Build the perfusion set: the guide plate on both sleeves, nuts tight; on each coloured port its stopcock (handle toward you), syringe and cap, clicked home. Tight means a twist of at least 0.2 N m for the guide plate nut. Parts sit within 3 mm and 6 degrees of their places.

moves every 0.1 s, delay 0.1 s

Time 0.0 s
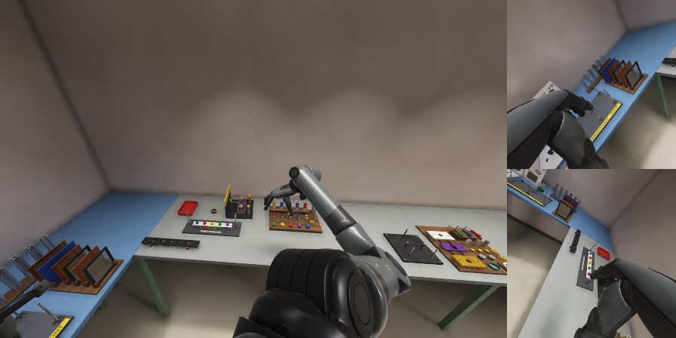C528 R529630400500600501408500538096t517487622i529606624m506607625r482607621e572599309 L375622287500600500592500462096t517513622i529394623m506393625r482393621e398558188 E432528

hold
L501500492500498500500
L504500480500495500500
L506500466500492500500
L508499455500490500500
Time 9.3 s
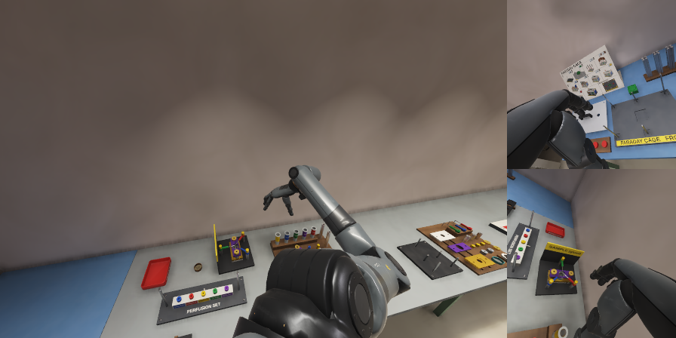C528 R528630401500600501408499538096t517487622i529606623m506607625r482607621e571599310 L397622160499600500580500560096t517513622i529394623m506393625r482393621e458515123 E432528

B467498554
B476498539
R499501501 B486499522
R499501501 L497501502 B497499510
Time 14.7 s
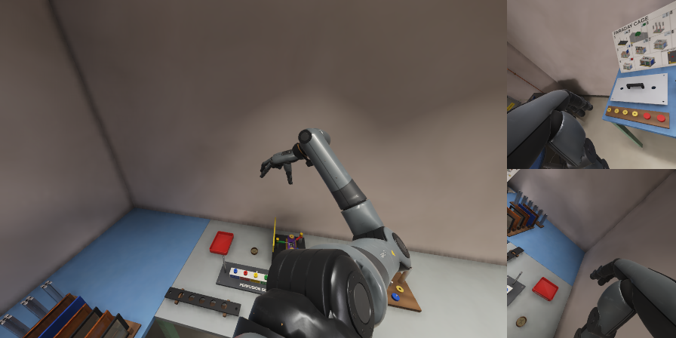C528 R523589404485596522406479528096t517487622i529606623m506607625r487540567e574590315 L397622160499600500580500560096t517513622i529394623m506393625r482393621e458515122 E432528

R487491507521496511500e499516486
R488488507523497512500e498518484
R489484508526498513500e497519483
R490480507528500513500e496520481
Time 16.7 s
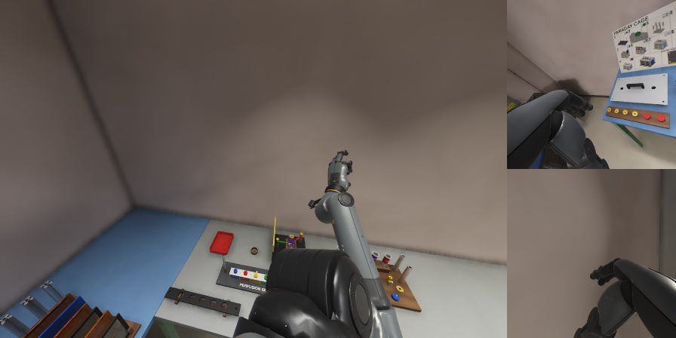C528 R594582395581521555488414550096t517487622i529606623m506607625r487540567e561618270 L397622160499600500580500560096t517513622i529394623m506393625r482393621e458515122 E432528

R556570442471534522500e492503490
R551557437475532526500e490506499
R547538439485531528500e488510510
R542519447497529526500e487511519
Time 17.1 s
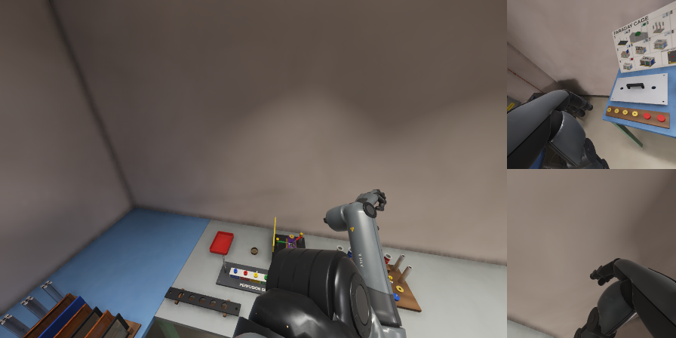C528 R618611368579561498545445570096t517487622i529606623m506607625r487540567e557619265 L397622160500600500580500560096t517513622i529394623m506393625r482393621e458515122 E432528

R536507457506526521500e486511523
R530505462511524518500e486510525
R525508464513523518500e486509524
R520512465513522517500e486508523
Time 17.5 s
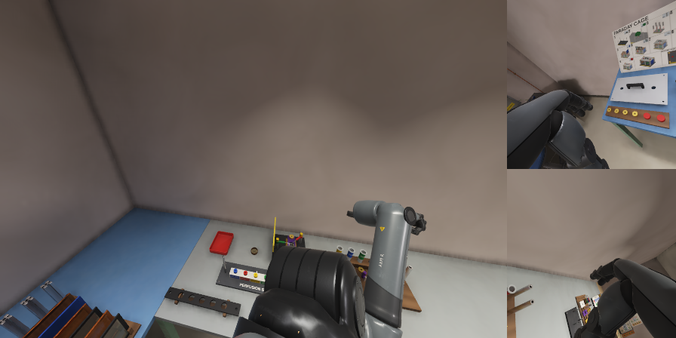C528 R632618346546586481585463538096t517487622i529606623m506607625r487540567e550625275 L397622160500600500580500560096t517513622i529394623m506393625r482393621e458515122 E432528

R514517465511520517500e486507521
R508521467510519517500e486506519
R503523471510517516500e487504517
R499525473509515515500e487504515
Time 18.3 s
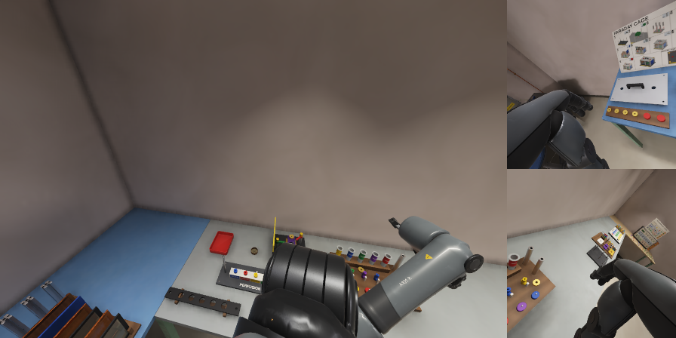C528 R631638323495600497599504489096t517487622i529606623m506607625r487540567e539628289 L397622160499600500580500560096t517513622i529394623m506393625r482393621e458515122 E432528

R494515489504506508500e494501507
R494512492503505507500e495501505
R495508495502504505500e497500504
R498505497
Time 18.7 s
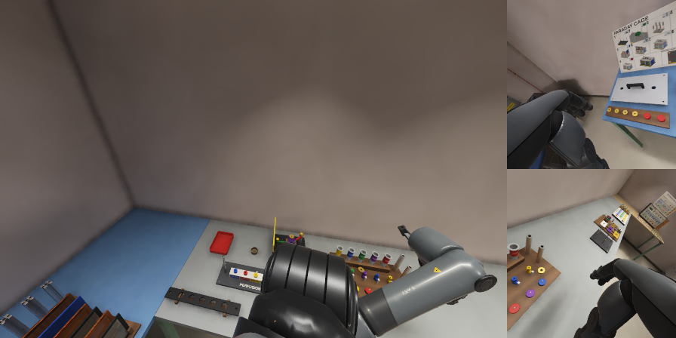C528 R628643320485599503597515482096t517487622i529606623m506607625r487540567e536629291 L397622160499600500580500560096t517513622i529394623m506393625r482393621e458515122 E432528

hold
R500500500500500500500
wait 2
R502505510t500503501i500498501m500497500
R505511520t500508502i499492501m500492500
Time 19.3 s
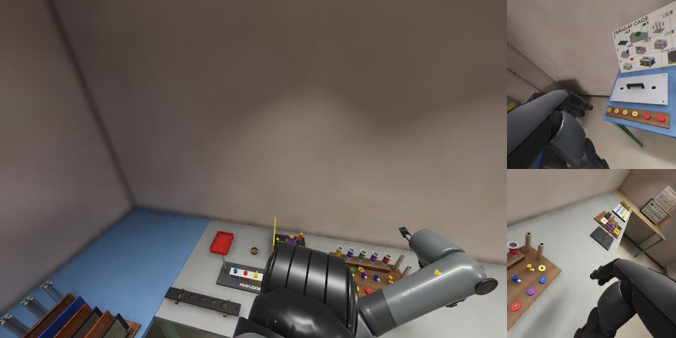C528 R628644320484599503597516481096t517487622i529606623m506607625r487540567e536629292 L397622160499600500580500560096t517513622i529394623m506393625r482393621e458515122 E432528

R508518531500501500500t500512502i499489501m500488500
R511523537t500510501i499488500m500488500
R511532540500501500500t500511500i499489500m500488500
R511539540t500509499i499488500m500488500
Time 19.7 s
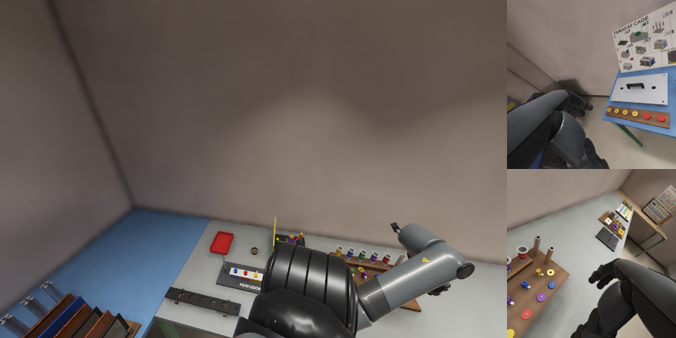C528 R632653334484599503597516480076t517500624i528592625m506593625r487540567e539626298 L397622160500600500580500560096t517513622i529394623m506393625r482393621e458515122 E432528

R510541539t500510500i499488500m500488500
R510538539500501499500t500511500i499488500m500488500
R510531538t500511500i499488500m500488500
R510524535t500510500i499488500m500488500
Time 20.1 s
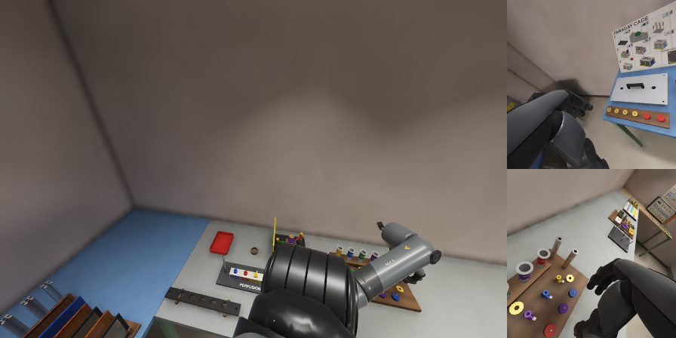C528 R636669351484599503596516480048t517513624i526577625m506578625r487540567e545621306 L397622160500600500580500560096t517513622i529394623m506393625r482393621e458515122 E432528

R508517528501501499500t500509500i499494500m500493500
R506511520t500510500i500495500m500495500
R503505510t500503499i500496499m500497499
Rt501517495i499488497m500489496r500500498
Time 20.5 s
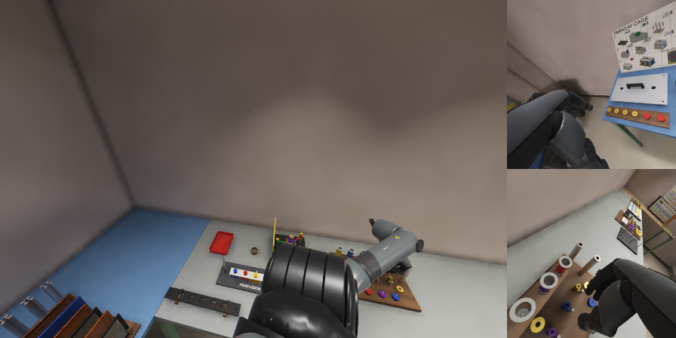C528 R639676361484599503596516479028t517523624i525568625m506569625r487540567e550617310 L397621160499600500580500560096t517513622i529394623m506393625r482393621e458515122 E432528

Rt500503500i500499500m500498500r500500499
Rt501512497i500496499m500496499r500500499
R500502500t499494502i500505501m500504502r500500501
R499511502500499500500t499495501
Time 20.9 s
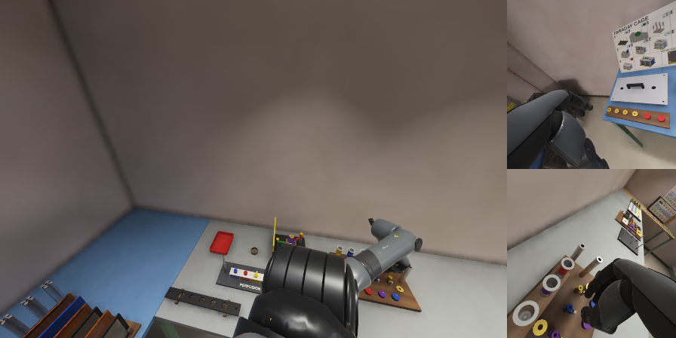C528 R639676362485599504596516479010t518535621i525561623m506562623r487540566e551617310 L397622160499600500580500560096t517513622i529394623m506393625r482393621e458515122 E432528

R499521503
R499530502500499500500
R500535500
R501533499
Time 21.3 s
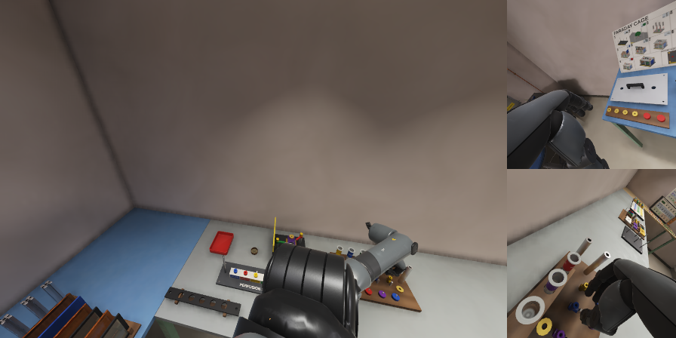C528 R639684363484599503597516480020t517528623i525565624m506565624r487540566e552616310 L397622160500600500580500560096t517513622i529394623m506393625r482393621e458515122 E432528

R501527499
R501520499
R500516500
R499509500
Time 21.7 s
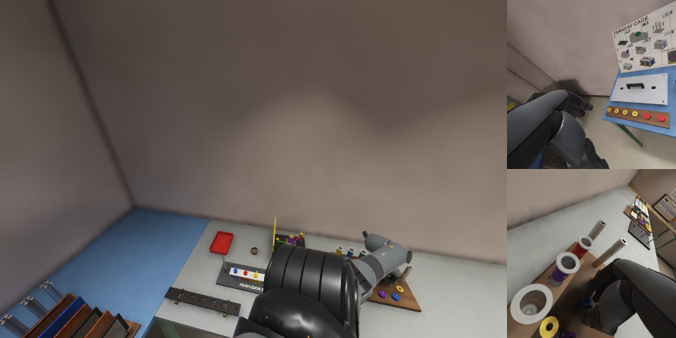C528 R639697363484599503597516481021t517528623i525565624m506566624r487540567e559610311 L397622160499600500580500560096t517513622i529394623m506393625r482393621e458515122 E432528

hold
hold
R500500500
hold
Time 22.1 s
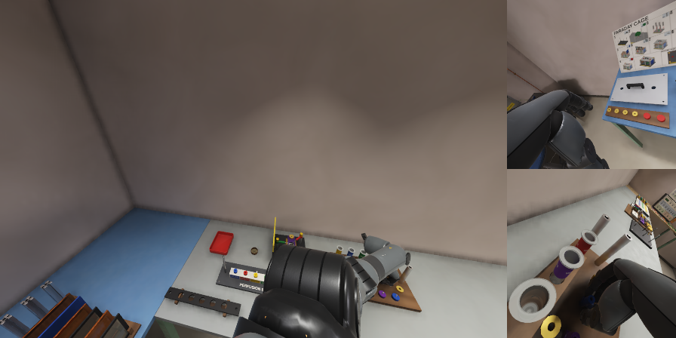C528 R639699363485599504597516481021t517528623i525565624m506565624r487540567e559610311 L397622160499600500580500560096t517513622i529394623m506393625r482393621e458515122 E432528

hold
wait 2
R500500499
R501500499
hold
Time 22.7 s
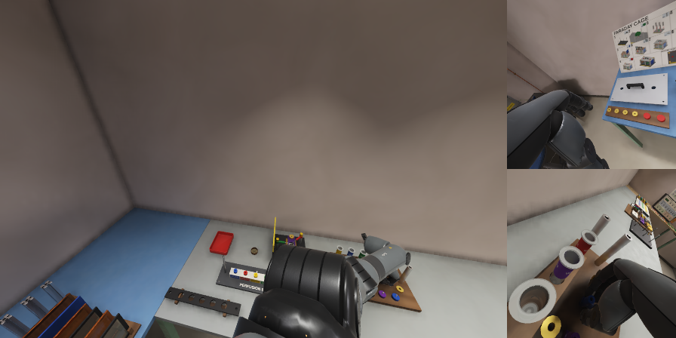C528 R639699363485599504597516481021t517528623i525565624m506566624r487540567e560610311 L397622160499600500580500560096t517513622i529394623m506393625r482393621e458515122 E432528

hold
hold
hold
R499500501
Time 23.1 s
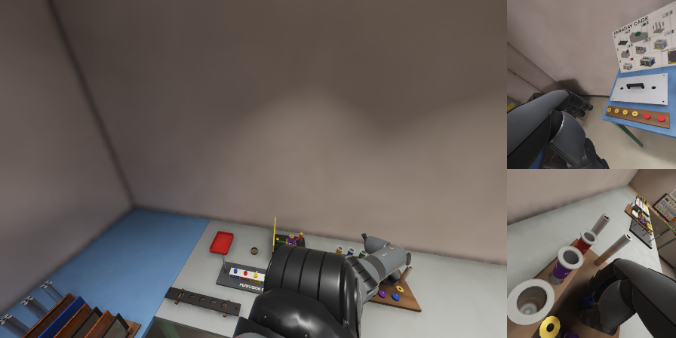C528 R639699363484599504597516481021t517528623i525565624m506566624r487540567e560610311 L397622160499600500580500560096t517513622i529394623m506393625r482393621e458515122 E432528

R498501502
hold
R500500501
hold
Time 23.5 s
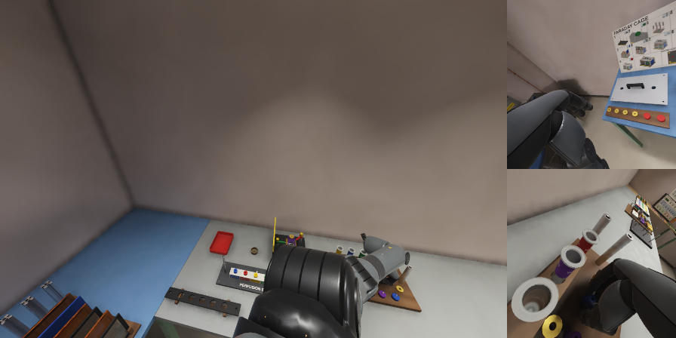C528 R638699364485599504597516481021t517528623i525565624m506565624r487540567e560610311 L397622160499600500580500560096t517513622i529394623m506393625r482393621e458515122 E432528

hold
Rt500502500i500499500m500497500
Rt500504500i500497500m500495500
Rm500495500
Rt500503500i500496500m500495500
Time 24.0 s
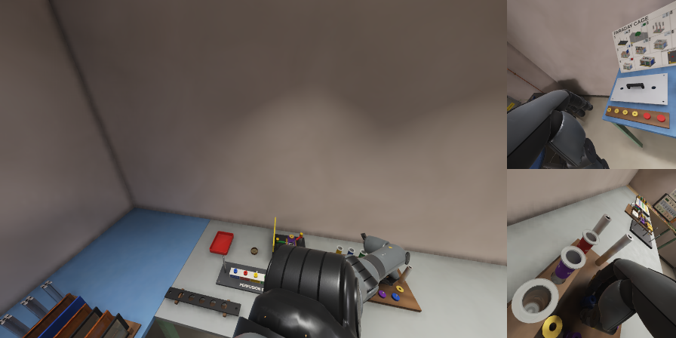C528 R639699364485599504597516481016t517530623i525563624m506562625r487540567e560609311 L397622160499600500580500560096t517513622i529394623m506393625r482393621e458515122 E432528

Rt500503500i500496500m500496500
Ri500496500
Rt500503500i500498500
Rt501506498i500497499m500496498
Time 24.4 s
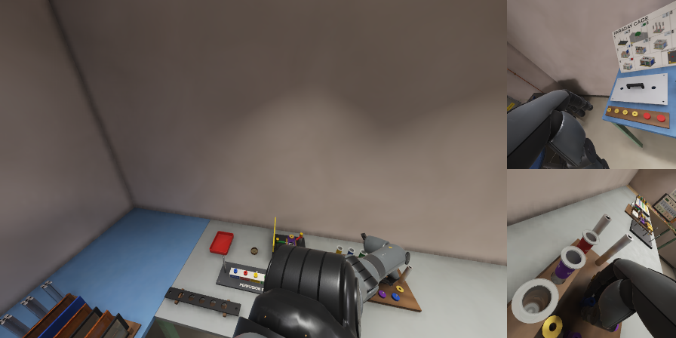C528 R639699364485599504597516481010t517533623i525560625m506558625r487540567e560609311 L397622160499600500580500560096t517513622i529394623m506393625r482393621e458515122 E432528

Rt503521492i499490496m500489495r500500498
Rt505534483i499483492m500483490r500500497
R500498500t505535481i498480491m500482490r500500497
R499488500t505535482i498479491m500482490r500500497
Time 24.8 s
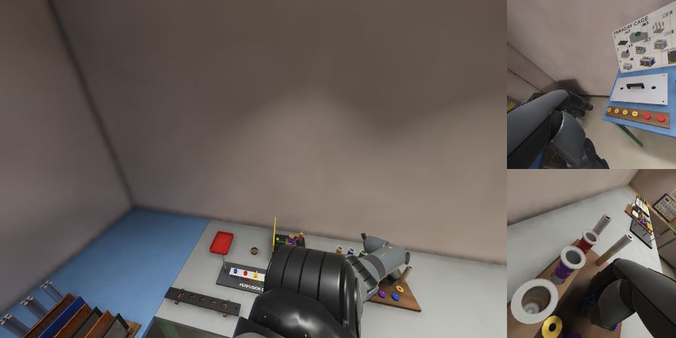C528 R639699364485599504597516481004t517536622i525560624m506556624r487540565e560609311 L397622160499600500580500560096t517513622i529394623m506393625r482393621e458515122 E432528

R497476501t504532484i498480492m500483491r500500497
R493463501t503525489i499484494m500487493r500500497
R487454501r500500497
R477449501t504524489
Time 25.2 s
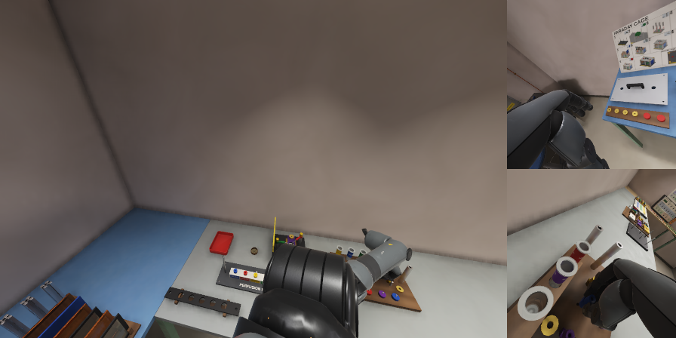C528 R637687364485599504597516480004t517537622i525559625m506556624r487540561e549617310 L397621160499600500580501560096t517513622i529394623m506393625r482393621e458515122 E432528

R468448502m500487493r500501497
R458454502t503522491i499485494m500488494
R450462502t502520492i499486494m500489494
R443473502t502519493i499487495m500490495r500501499
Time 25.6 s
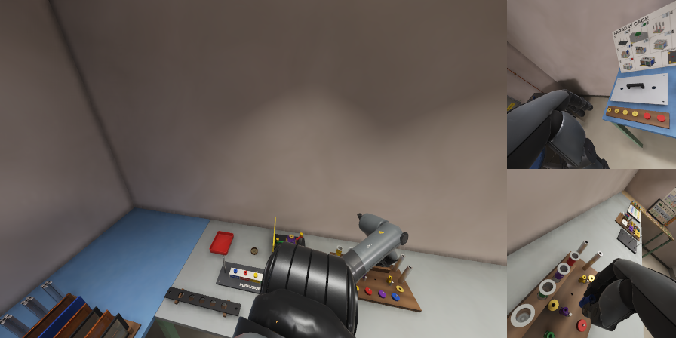C528 R622666364485599504597515480004t517537622i525559624m506556624r487541557e533625308 L397621160499600500580501560096t517513622i529394623m506393625r482393621e458515122 E432528

R439483501499500500500t502519493
R436493501r500501499
R435498502i499488495e446503494
R436501502e444499494
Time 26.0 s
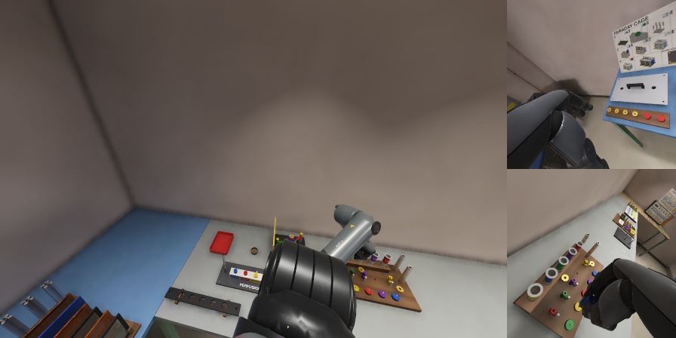C528 R596659364486599503597514480004t517536623i525559624m506556624r486542556e513628304 L397622160499600500580501560096t517513622i529394623m506393625r482393621e458515122 E432528

R435502502e449497487
R435502501499500500500e455496481
R436501501t503521491i499487495e458494480 L500500500
R437501501500500500500e451486485
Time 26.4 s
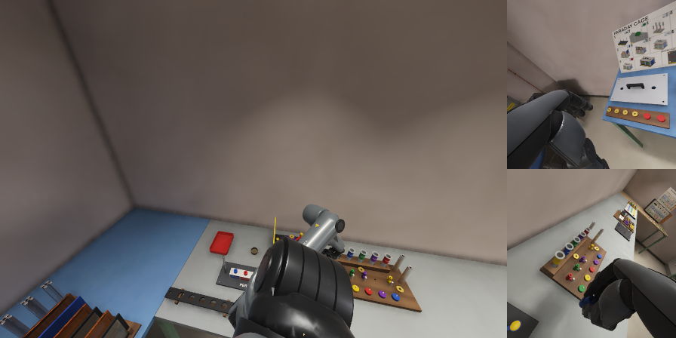C528 R568660365486599503597514480004t517536623i525559624m506556624r486543556e492626297 L397622160499600500580501560096t517513622i529394623m506393625r482393621e458515122 E432528

R437501501e439473493
R435500502t503523490i499485494m500488494e433461497 L500500500
R435500502t502521492i499486495m500489495e436453497
R436500502499500499500t503523490i499485494m500488494e443448495
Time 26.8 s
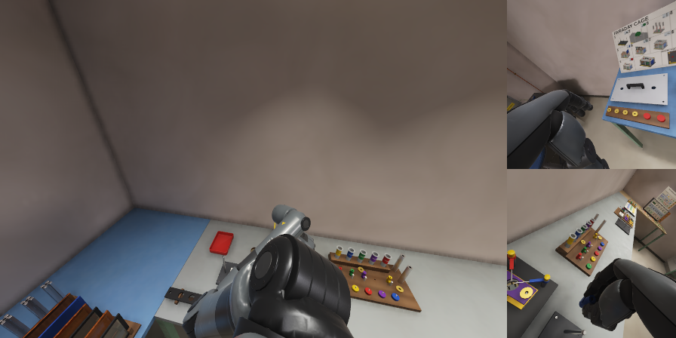C528 R540660365486599503597514481004t517537622i525559624m506556624r486543556e465611294 L397622160499600500580501560096t517513622i529394623m506393625r482393621e458515122 E432528

R437500502t502520492i499487495m500489495e451445495
R436500502t502516494i499489496m500491496e458443495
R436501501500501500500t501513496i499491497m500493497e466442496
R436500501500501499500t501512496e474444498
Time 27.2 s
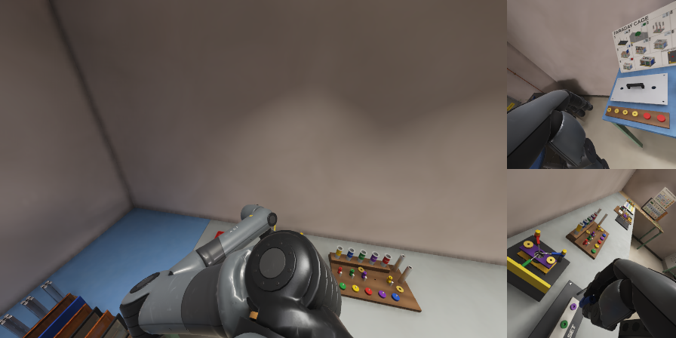C528 R513660366487599503597513481005t517536622i525559624m506556625r486543556e447587292 L397622160499600500580500560096t517513622i529394623m506393625r482393621e458515122 E432528

R437500502t501511496m500494496e481447501
R444500502t502512496e488455504
R452500501499500500500i499492497m500494497e493463506
R463500501t502516494i499490496m500492496e496472506
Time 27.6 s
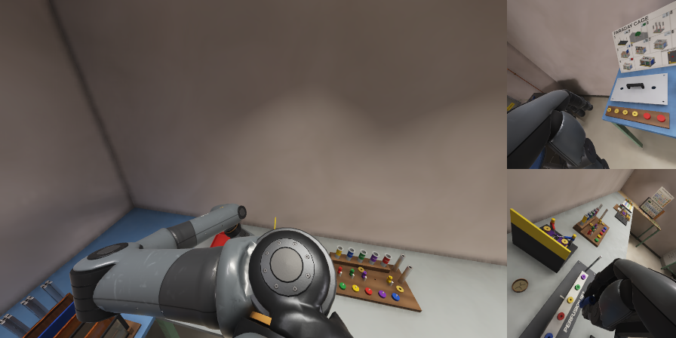C528 R489660367488599503597512481005t517535623i525559624m506556624r486543556e442571292 L397622161499600500580500560096t517513622i529394623m506393625r482393621e458515122 E432528

R474500501t502518493i499489495m500491496e498481505
R487500500t502520493i499488496m500490496e500493504
R496500500i499487495m500490495e500497501
Rt502521492
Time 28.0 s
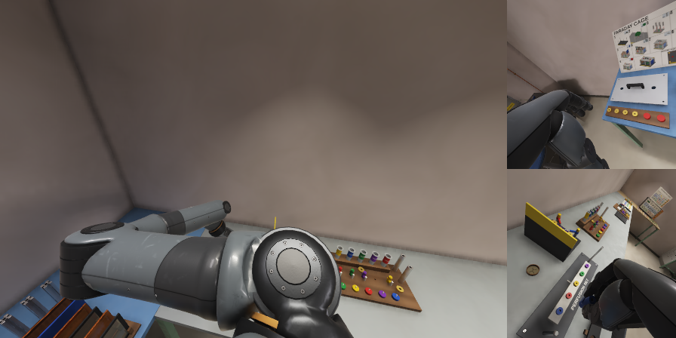C528 R477659367488599503597512481005t517536622i525559624m506555624r486543556e440562294 L397621160499600500580500560096t517513622i529394623m506393625r482393621e458515122 E432528

Rt502519493
Rt502516494i499489496m500491496
Rt502515495m500492496
R500500501t502514495i499490496m500493496
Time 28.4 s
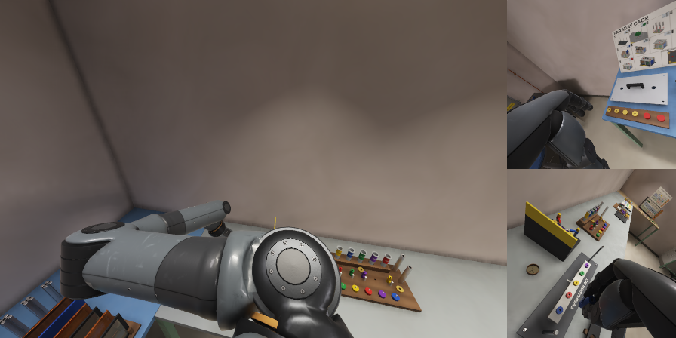C528 R477660367488599502597512481005t516536623i525559624m506555624r486543556e440562294 L397622160500600500580500560096t517513622i529394623m506393625r482393621e458515122 E432528

Rt502513496
Ri499491497m500494497
hold
Rt501514495
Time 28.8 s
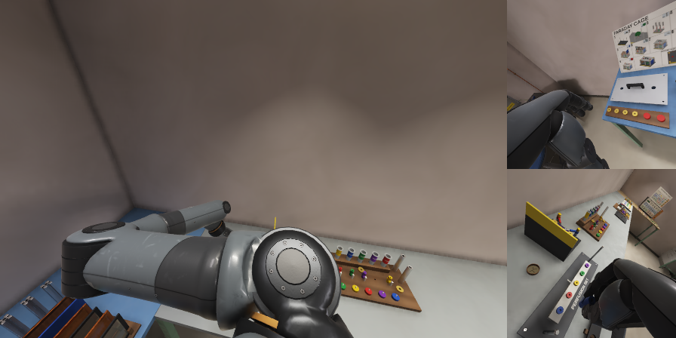C528 R477660367488599502597512481005t517535623i525559624m506555624r486543556e441562294 L397622160499600500580500560096t517513622i529394623m506393625r482393621e458515122 E432528

hold
R502505501501498499500
R504516503502496498500
R504527503503495499500
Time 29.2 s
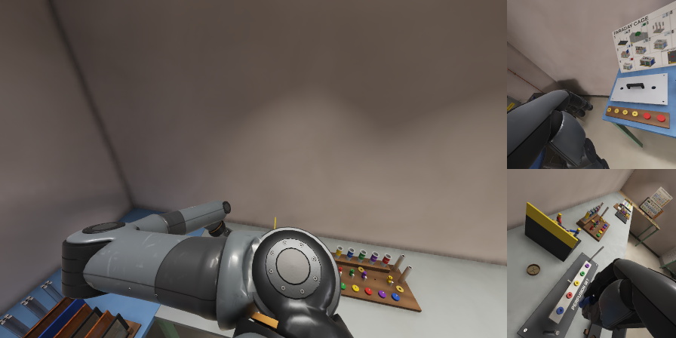C528 R478661367489599503598511483005t516536623i525559625m506556624r486543556e441565294 L397622160499600500580500560096t517513622i529394623m506393625r482393621e458515122 E432528

R503535502502496499500
R502538501t502514495i499490496m500493496
R501539500t502517494i499489496m500492496
R501533500t502519493i499487495m500490495
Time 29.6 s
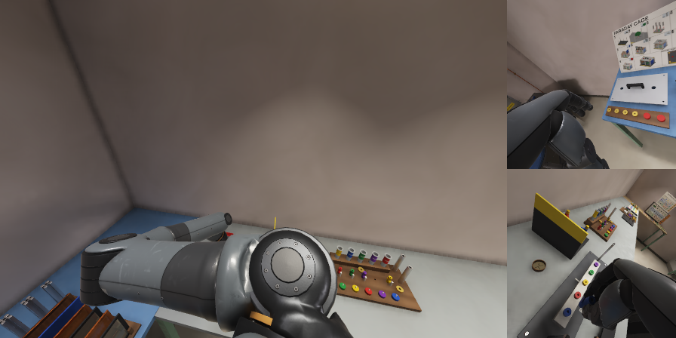C528 R479677368490599504599510487005t516536623i525559624m506555624r486543556e443575297 L397622160499600500580500560096t517513622i529394623m506393625r482393621e458515122 E432528

R501525500t503521492i499486495
R500515500
R500506500t502515495i499490496m500493497
R500501500t502513495i499491496m500494497
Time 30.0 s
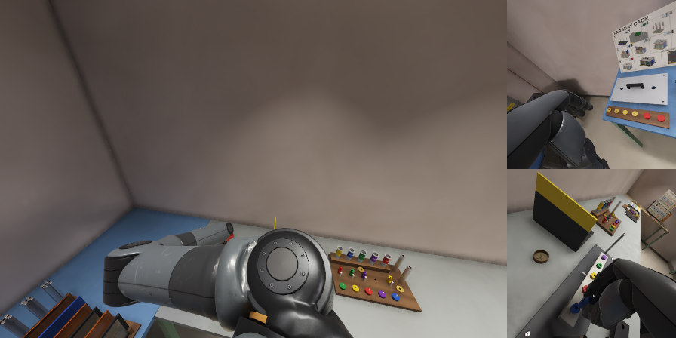C528 R479686368490599505599511487004t516536623i525558625m506555624r486543556e445580298 L397622160499600500580500560096t517513622i529394623m506393625r482393621e458515122 E432528

Rt502512496
Ri499492497m500495497
R500503500500499501500t502514495i499491497m500494497
R500508501500498502500t502516495i499490497m500493497
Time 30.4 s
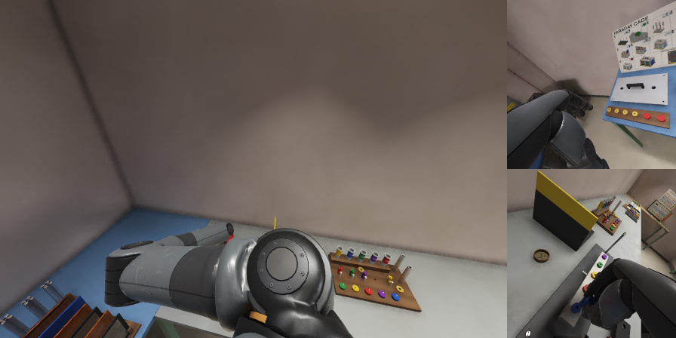C528 R479686368490599505599511487005t517535623i525559624m506555624r486543556e446580299 L397622160499600500580500560096t517513622i529394623m506393625r482393621e458515122 E432528

R500511501500498502500t502517494i499489496
R499510501m500492496
R499509500499499501500t502515495
R500510501
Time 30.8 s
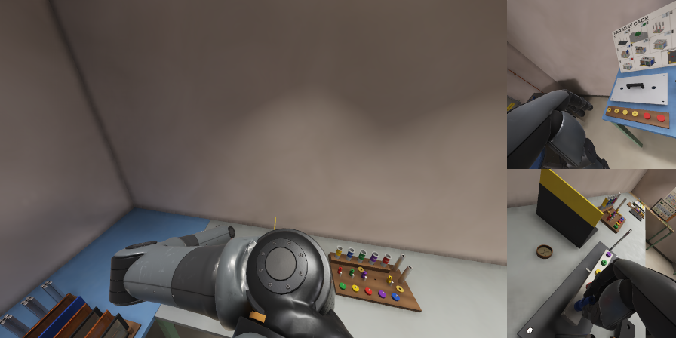C528 R478690369487599504599513489005t516535623i525559624m506555624r486543556e447582300 L397622161499600500580500560096t517513622i529394623m506393625r482393621e458515122 E432528

R500511501500500500500t502518493i499489495
Rt503522491i499488495m500491496
Rt504527489i499487495m500490495
Rt506532486i499485494m500487494
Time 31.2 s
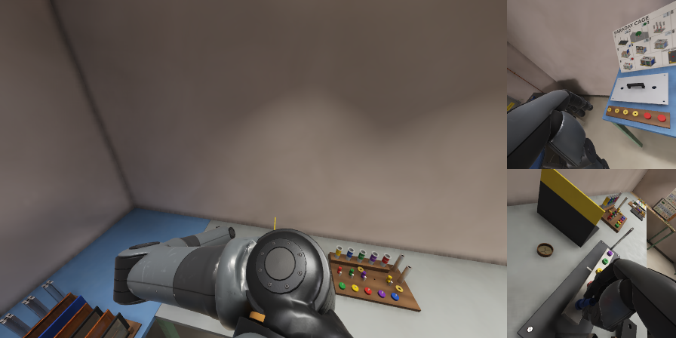C528 R478691369487599505599513490005t515534623i524557623m506555624r486543556e447583301 L397622161499600500580500560096t517513622i529394623m506393625r482393621e458515123 E432528

Rt506534484m500485492
R501510502500500503500t506533485
R502513502501500509500t506530486i499486494m500486492
R503514502502500512500t505528488i499487495m500487493e502500506
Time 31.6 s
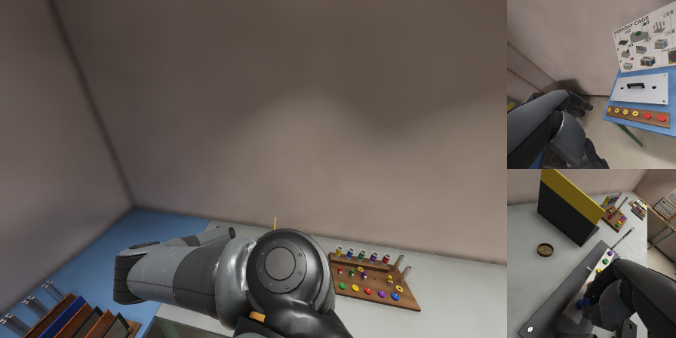C528 R478692369484599505598517490004t515535623i524557624m506555623r486543556e447581303 L397622161499600500580500560096t517513622i529394623m506393625r482393621e458515123 E432528

R502516501503500511500t505526489i499488495m500489494e503508499
R501516501502500508500t505526490i499489496m500490496e503512496
Re503510497
R498514501499499501500t505529488i499489496m500490496
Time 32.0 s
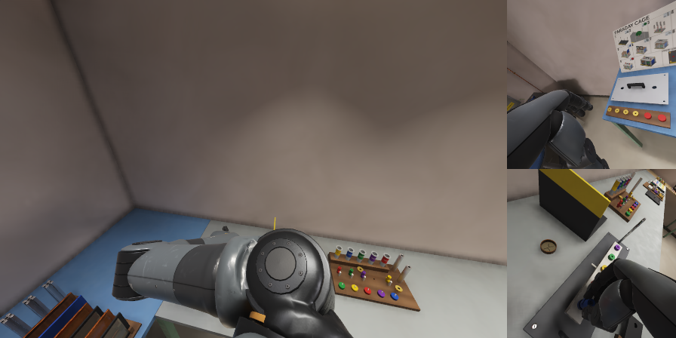C528 R479692371470595509595531491005t516533623i524556623m506553622r486543556e447582303 L397622161499600501580500560096t517513622i529394623m506393625r482393621e458515124 E432528

hold
R498514501
hold
R498512501t505530487m500490495
R499508501
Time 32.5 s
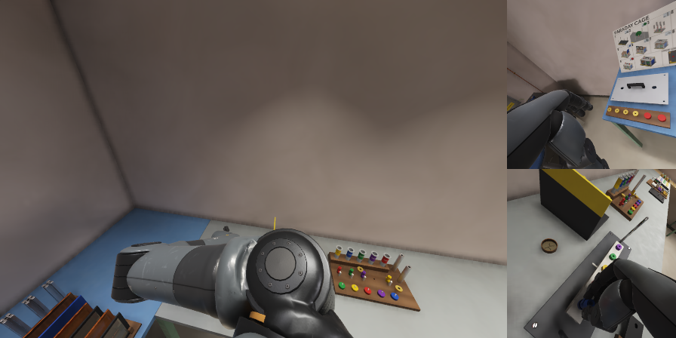C528 R479693370469595509594532491005t516533623i524556623m506553622r486543556e446582302 L397622161499600500580500560096t517513622i529394623m506393625r482393621e457515124 E432528

R499504500
R500500499
R500498499
Rt504528488
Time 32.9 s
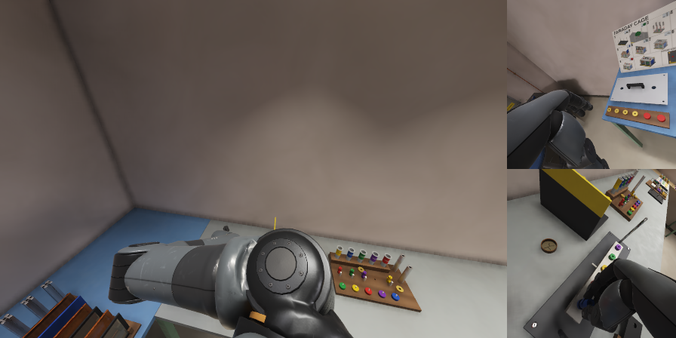C528 R480692368470595508595531491004t516533623i524556624m506553622r486543556e446581299 L397621160499600500580500560096t517513622i529394623m506393625r482393621e458515122 E432528

Rt504527489m500490495
Rt504525491i499489496
Rt504524491i499490496m500491496
Rt502512496i500495498m500495498
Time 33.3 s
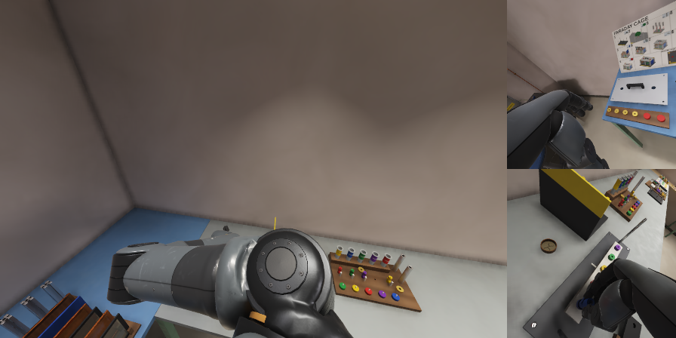C528 R479692368470595508595531491004t516534623i524557624m506553623r486543556e446581300 L397621160499600500580501560096t517513622i529394623m506393625r482393621e458515122 E432528

Rt500500499i500499500m500499500
Rt500499500i500501500m500501500
Rt500499500i500501500
Rt500499500i500502500m500502500
Rt500498500i500502500m500503500
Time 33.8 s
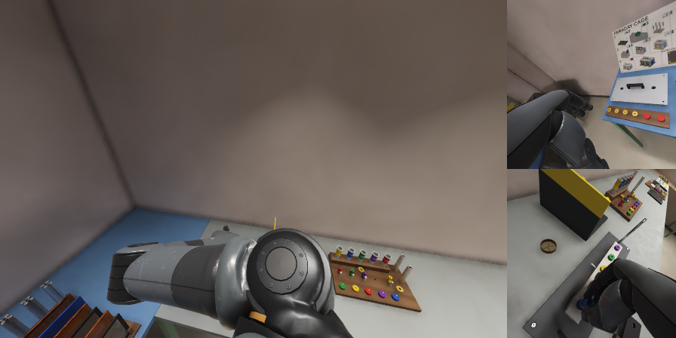C528 R479692368470595508595531491009t516531623i525559624m506556624r486543556e446581300 L397622160499600500580500560096t517513622i529394623m506393625r482393621e458515122 E432528

R500496500t501495500i501507500m500510500r500499504
R500487500t501497500r500499505
R500477500i500504500m500506501r500499505
R500469500m500502501r500499506
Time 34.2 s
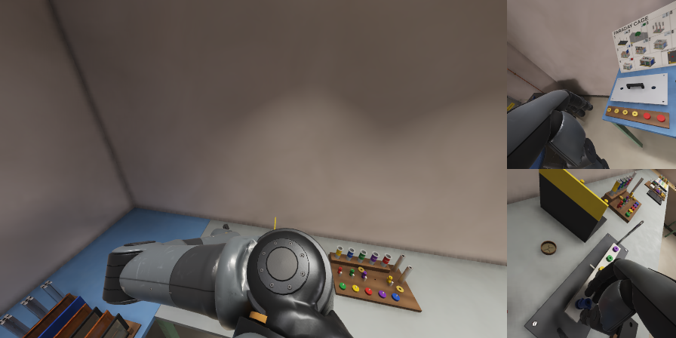C528 R479688368469595508595531491020t516528623i525565624m506564624r487542560e445579299 L397622160500600500580500560096t517513622i529394623m506393625r482393621e458515122 E432528

R500462500r500499505
R500455500r500499504
R500454500500501500500
R500458500e494473492
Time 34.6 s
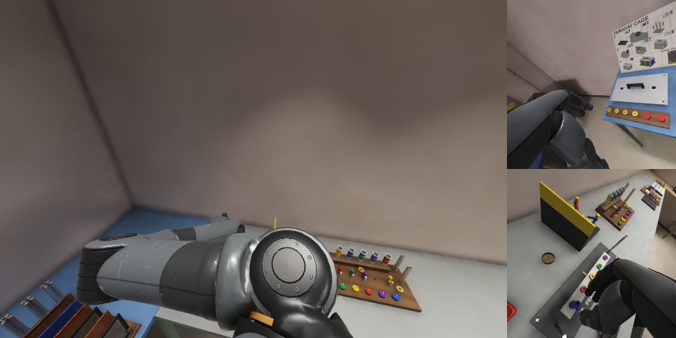C528 R480668368470595508595531491021t517527623i525566624m506565624r487540566e441567294 L397622160499600500580500560096t517513622i529394623m506393625r482393621e458515122 E432528

R500467500e496478494
R501476500e498484497
R500486500
R500495500
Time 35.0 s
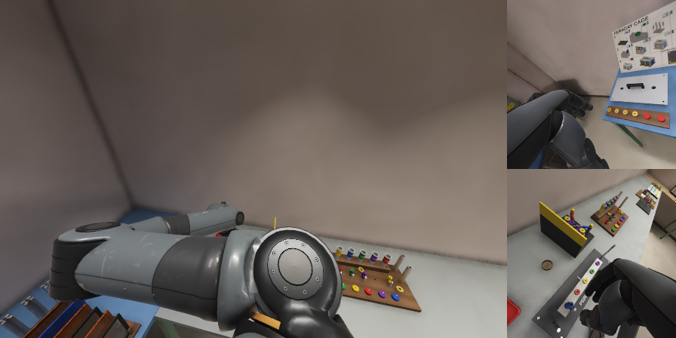C528 R480657368470595508595531490021t517527623i525566624m506565624r487540566e440560292 L397622161499600500580500560096t517513622i529394623m506393625r482393621e458515122 E432528

R500499501
hold
R500500500
B498500495
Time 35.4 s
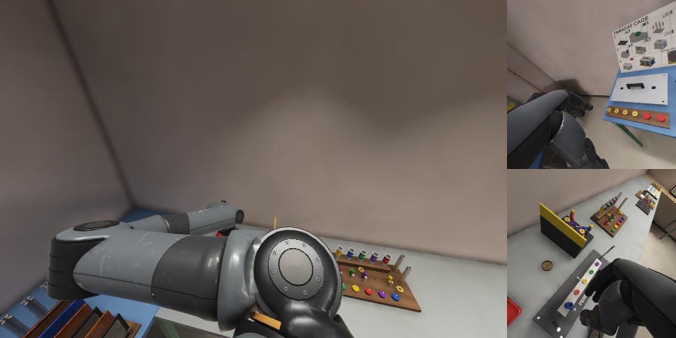C528 R480657368470595508595531490021t517527623i525566624m506565624r487540566e440560292 L397622160500600500580500560096t517513622i529394623m506393625r482393621e458515122 E432528

B493500481
R501500500 B487500462
L502499501 B481501444
R504500501 B478501435
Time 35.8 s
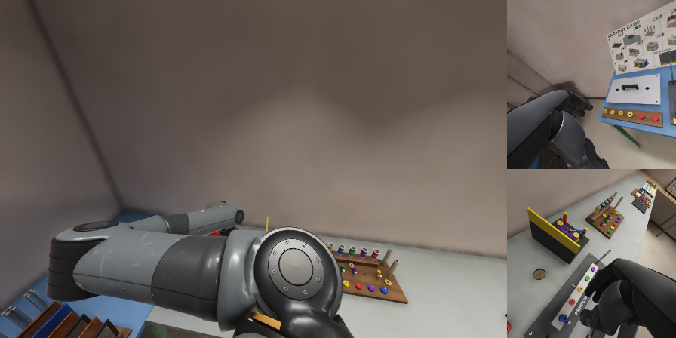C528 R480657368470595508595531490021t517527623i525566624m506565624r487540566e441560292 L398622161500600500580500560096t517513622i529394623m506393625r482393621e459515122 E432528

R504500501 B479502437
B483501448
R498500499 B489501468
B498501486
